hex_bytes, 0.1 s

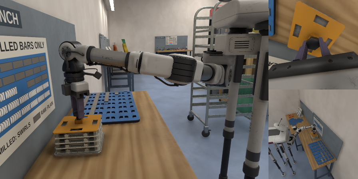R -211 250 665, 0 100 0, 66 0 -75, 33. Base. Camera 377, -1 24 97, 100 3 0

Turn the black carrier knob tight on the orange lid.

7FC7FE8028017FDA87C4C800800800
